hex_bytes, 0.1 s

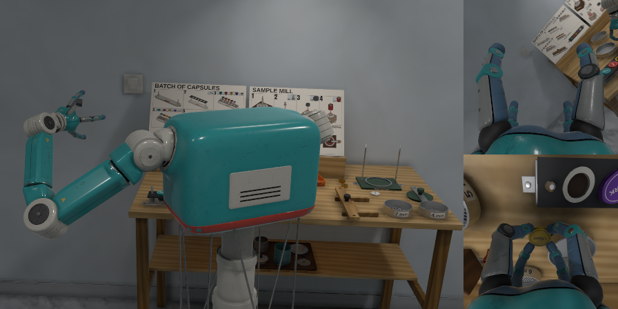R -5 786 1933, -2 100 -1, -71 -1 70, 32, tips 0 -23 123, 22 0 123, 0 22 123, -24 0 123. L -468 459 1693, 32 7 94, 95 -2 -32, 126, tips 0 73 123, 73 0 123, 0 -73 123, -73 0 123. Base. Camera 844, 1 32 95, 100 -4 0

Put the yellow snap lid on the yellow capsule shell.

90585B7BF800800800DC6800800800800800800800800800800800800800800800800800800000800800800800800800800800800800800800800800800
